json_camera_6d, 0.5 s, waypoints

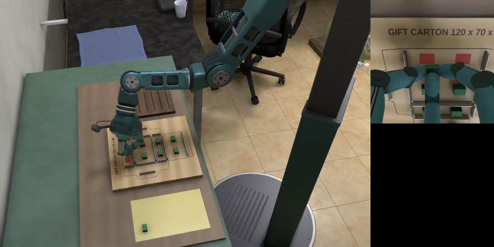R -183 85 1251, 0 71 71, 31 -67 67, 10, tips 0 -18 151, 16 9 153, 3 -2 143. Base. Camera 1016, 0 -70 -71
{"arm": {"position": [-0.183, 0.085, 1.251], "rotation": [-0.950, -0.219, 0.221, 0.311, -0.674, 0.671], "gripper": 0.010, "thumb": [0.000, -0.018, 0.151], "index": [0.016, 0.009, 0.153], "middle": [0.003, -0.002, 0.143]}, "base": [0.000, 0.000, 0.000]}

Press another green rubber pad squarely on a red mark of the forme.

{"arm": {"position": [-0.196, 0.061, 1.291], "rotation": [-0.950, -0.223, 0.217, 0.311, -0.675, 0.669], "gripper": 0.000, "thumb": [0.000, -0.011, 0.149], "index": [0.008, 0.005, 0.149], "middle": [0.004, -0.002, 0.143]}, "base": [0.000, 0.000, 0.000]}
